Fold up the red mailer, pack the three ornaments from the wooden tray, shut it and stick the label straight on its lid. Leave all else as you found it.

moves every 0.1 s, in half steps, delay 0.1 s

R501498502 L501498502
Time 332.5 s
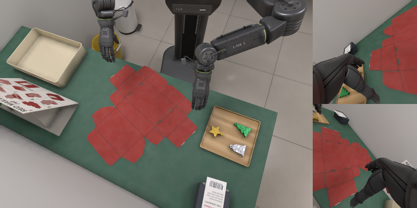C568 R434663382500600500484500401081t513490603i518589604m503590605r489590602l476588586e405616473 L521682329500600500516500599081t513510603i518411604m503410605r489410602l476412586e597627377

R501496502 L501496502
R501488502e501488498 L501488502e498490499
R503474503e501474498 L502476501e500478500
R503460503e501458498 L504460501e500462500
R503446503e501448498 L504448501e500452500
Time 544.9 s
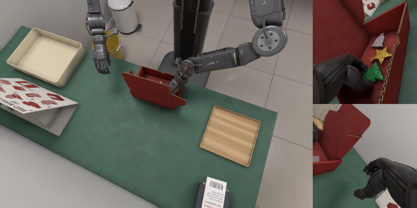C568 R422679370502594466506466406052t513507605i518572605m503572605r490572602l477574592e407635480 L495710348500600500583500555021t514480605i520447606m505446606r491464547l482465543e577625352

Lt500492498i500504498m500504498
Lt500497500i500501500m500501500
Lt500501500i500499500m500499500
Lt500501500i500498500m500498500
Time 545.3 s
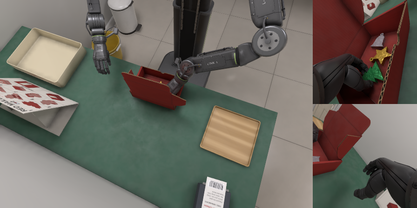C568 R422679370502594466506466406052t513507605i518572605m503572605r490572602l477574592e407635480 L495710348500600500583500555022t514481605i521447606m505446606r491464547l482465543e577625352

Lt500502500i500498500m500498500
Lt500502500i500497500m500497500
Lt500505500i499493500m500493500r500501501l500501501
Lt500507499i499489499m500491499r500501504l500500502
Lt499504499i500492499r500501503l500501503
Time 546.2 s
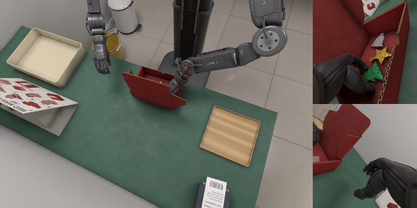C568 R422679370502594466506466406052t513507605i518572605m503572605r490572602l477574592e407635480 L495710348500600500583500555040t513487605i520435605m505435605r492466553l482467548e577625352

Ll500500501
Lr500500501
hold
Ll500501501
L502496501
L502478501
L502454501
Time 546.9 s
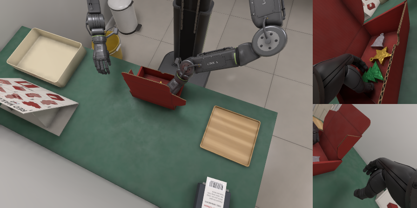C568 R422679370502594466506466406052t513507605i518572605m503572605r490572602l477574592e407635480 L495710348500600500583500555039t513487605i520435605m505435605r492466556l482467550e577625352

L502426501
L504402501500498500500
L517392499500492500500e533436480
L537390496500486500500
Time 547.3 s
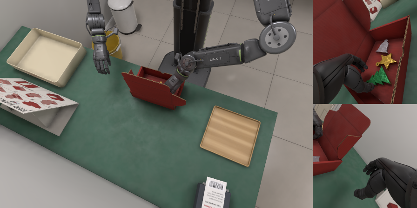C568 R422679370502594466506466406052t513507605i518572605m503572605r490572602l477574592e407635480 L495699348500600500583501556039t513487605i520435605m505435605r492466556l482468550e580620350

L568410488500480500500
L599432480502478501500
L622454472502476499500
L634468467501476498500e615450549
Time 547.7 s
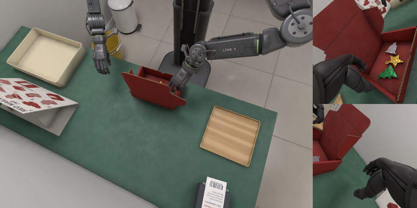C568 R422679370502594466506465406052t513507605i518572605m503572605r490572602l477574592e407635480 L505685346499600500577501564039t513486605i520435605m505435605r492466556l482468550e590611350

L639476464501476498500e612454560
L634480465500476500500e603452564
L598486476e573464550
Le539482530
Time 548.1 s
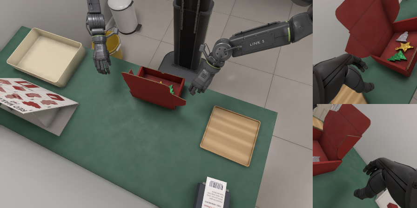C568 R422679370502594466506466406052t513507605i518572605m503572605r490572602l477574592e407635480 L526681340500600500568500573039t513486605i520435605m505435605r492466556l482468550e608604359

L522496496
hold
hold
L501498502
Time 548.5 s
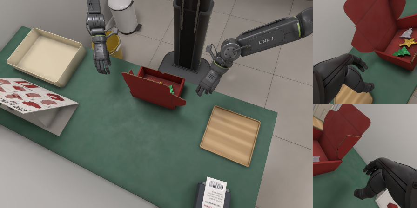C568 R422679370502594466506466406052t513507605i518572605m503572605r490572602l477574592e407635480 L531680338500600500566500575039t513486605i520435605m505435605r492466556l482468550e613601363

hold
Lt500502500i500497501m500499500r500500501
Lt500510501i499489502m500493501r500502510l501501503
Lt500518500i498484501m499484501r499493532l501499521
Lt500521499i498481498m498479500r496463545l498480538
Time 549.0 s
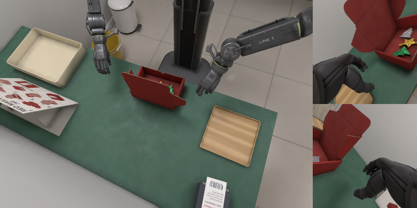C568 R422679370502594466506466406052t513507605i518572605m503572605r490572602l477574592e407635480 L531680339500600500566500575045t513489605i520430606m505433606r492467558l482468551e613601363

Lt500515498i499487497m498483499r498442534l493451533
Lt500508498l493449516
Lr501479500l497468500
Lr501492499l500487495
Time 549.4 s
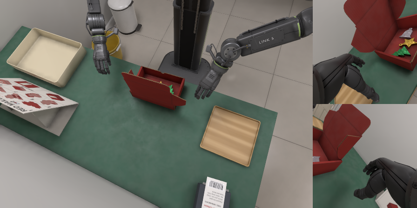C568 R422679370502594466506466406052t513507605i518572605m503572605r490572602l477574592e407635480 L531680338500600500566500575081t513509604i518412604m503412606r489418604l477427591e613601363

Ll500493496
Ll500495498
Rt503502500i500503500m500501500 Ll500498500
Rt525516499i501516497m500510501r499504501
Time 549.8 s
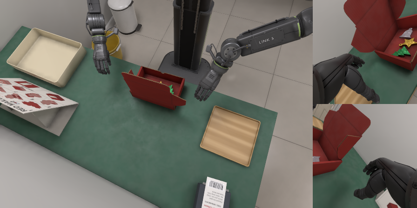C568 R422679370502594466506466406052t513507605i518572605m503572605r490572602l477574592e407635480 L531680338500600500566500575081t513511603i518411604m503411605r490410603l476413586e613601363

Rt543536489i503532490m500524501r499513500l497506498 Ll500499500
Rt542554473i504540481m500542492r497534492l494514493
Rt517562462i504532480m501541484r497540484l491524485
Rt492550466i502517486m501531481r497533482l492522483
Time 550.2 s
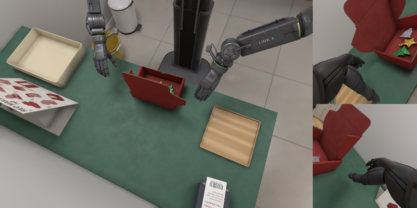C568 R422679370502594466506466406050t555537596i520602597m503597606r488587602l474580590e407635480 L531680338500600500566500575081t513511603i518411604m503411605r490410603l476413586e613601363

Rt484529480i501507493
Rt489510494i499500501m500505495l498506492
Rt497496504i494482515m499482512r500494505l500499500
Rt496483510i491454525m499442516r502458517l502483510
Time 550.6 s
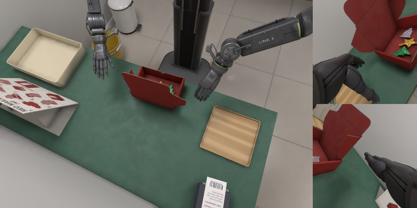C568 R422679370502594466506466406025t549586563i522619583m504627588r486620584l467601575e407635480 L531680338500600500566500575081t513511603i518411604m503411605r490410603l476412585e613601363

Rt487471511i494433519m501417489r505424500l508449508
Rt477463502i498440507m502432465r505425468l513436484
Rt476469497i500463498m503467463r503456459l510453465
Rt483478496l508481468
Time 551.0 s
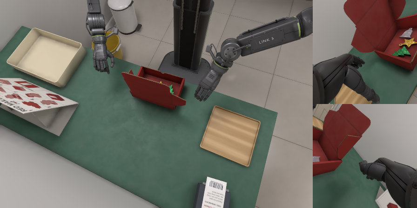C568 R422679370502594466506466406000t536560574i514556608m504544585r490546587l473551584e407635480 L531680338500600500566500575081t513511603i518411604m503411605r490410603l476412585e613601363

Rt492489498m500498494
Rt496497497m500499495r501500495l501500495
Rt498499498i500497499m500500496r500500496
hold
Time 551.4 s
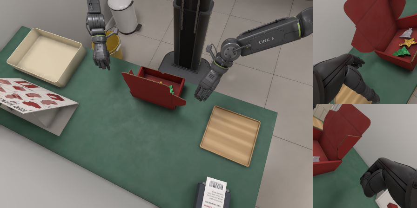C568 R422679370502594466506466406000t520538570i514542605m505536565r491534559l481532551e407635480 L531680338500600500566500575081t513511603i518411604m503411605r490410603l476412585e613601363

Rt499499499
Rt499499499
hold
Rt499500499
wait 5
R544498506498496499500 L508496492510498509500
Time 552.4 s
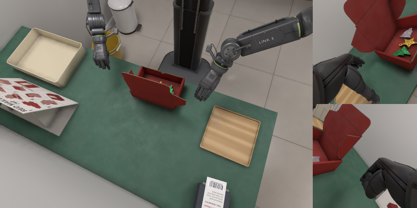C568 R422679370502594466506466406000t517537568i514540605m505537562r491534556l481533550e407635480 L531680338500600500566500575081t513511603i518411604m503411605r490410603l476412585e613601363

R588498512496494499500 L513492483521496520500
R626496517494490500500 L520488474529494531500
R641494516492490500500 L523486471532492534500
R643494517490490499500 L521484470533492536500
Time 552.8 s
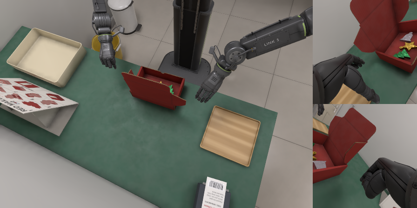C568 R432679372503593464508464407000t517537568i514540605m505537562r491534556l481533550e412640481 L532680337492599509565498576081t513511603i518411604m503411605r490410603l476412585e616599365

R641496515490490497500 L519484470533492536500
R632500504490494499500 L517484469532492536500
R622502488490500499500 L517486469528490533500
R618508473490506499500 L517486467527490530500
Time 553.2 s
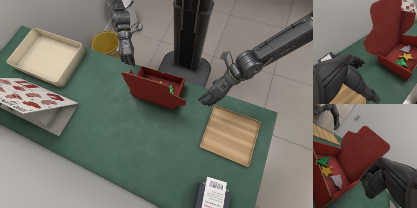C568 R455679373505591460513460409000t517537568i514540605m505537562r491534556l481533550e425651483 L535678333473593527563496577081t513511603i518411604m503411605r490410603l476412585e618596366

R621512461488510499500 L517488467528490533500
R626514452486512498500 L510490465530490535500
R631514447484514498500 L493492457526488541500
R632514445484514498500 L472500444522484541500
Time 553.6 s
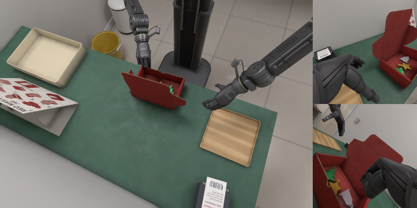C568 R473681367504589454509454412000t517537568i514540605m505537562r491534556l481533550e447661479 L537676328457582539560493580081t513511603i518411604m503411605r490410603l476412585e618598367

R632514443484516500500e680508465 L451508430519478543500e459578482
R621518447485514500500e652498461 L437516422515474542500e447594481
R603524450488510499500e610494456 L429520418515474542500e435606486
R579532454492506500500e567494452 L428524417513472541500e426612492
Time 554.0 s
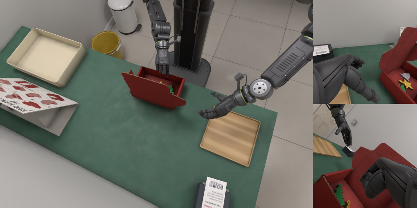C568 R494683358500585447501447415000t517537568i514540605m505537562r491534556l481533550e474664473 L530676318437565543554496584081t513511603i518411604m503411605r490410603l476412585e613608364

R554538457e533498449 L425524419513472541500e412614494
R534534466e512500456 L428524432513474537500e411604500
L430522453510480530500e418586504
R506510493 L433518479507486519500e435566509
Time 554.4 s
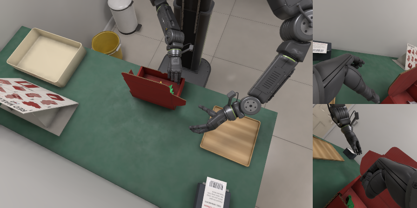C568 R504689350498583444499444417000t517537568i514540605m505537562r491534556l481533550e482664466 L518679304419546538542500591081t513511603i518411604m503411605r490410603l476412585e600625363

L434512504e456550510
R499500502 L436508520503494505500e468538512
L438508528e475532514
L449506525e478524511
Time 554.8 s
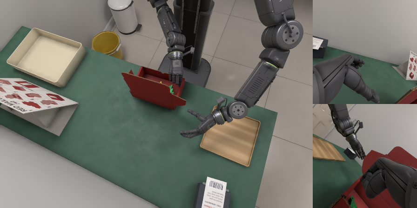C568 R505690349498583444499444417000t517537568i514540605m505537562r491534556l481533550e482664464 L508682302414538534537500593081t513511603i518411604m503411605r490410603l476412585e592634364

L466504518e486516506
L483500510
L495498505498500499500
L497498503
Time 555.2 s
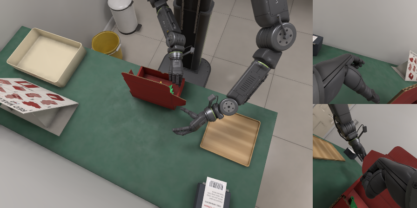C568 R505690349499583444499444417000t517537568i514540605m505537562r491534556l481533550e482664464 L502683305413537533536500593081t513511603i518411604m503411605r490410603l476412585e589637366

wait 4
R498498501 L497498503
hold
hold
L499496504
hold
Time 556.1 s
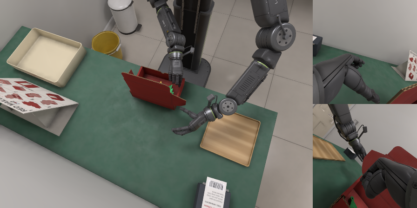C568 R505690349499583444499444417000t517537568i514540605m505537562r491534556l481533550e482664464 L501683305413537533536500593081t513511603i518411604m503411605r490410603l476412585e589638366

hold
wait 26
R499508502
R501516502500498500500e491502493
R501522502e486504492
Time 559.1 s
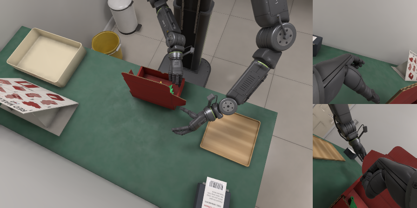C568 R505690349499583444499444417000t517537568i514540605m505537562r491534556l481533550e482664464 L502683305413537533536500593081t513511603i518411604m503411605r490410603l476412585e590637366

R501522502e482504491
R499522504e485504494
R497522503e487502494
R497520503e487502494
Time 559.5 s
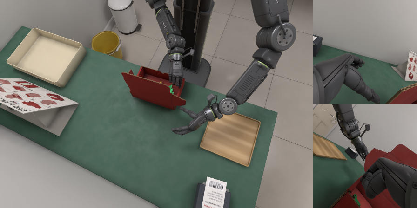C568 R505694349499583444500444417000t517537568i514540605m505537562r491534556l481533550e480664463 L501683305413537533536500593081t513511603i518411604m503411605r490410603l476412585e590637366

R497522503e488502492
R496524501
R496522499
hold
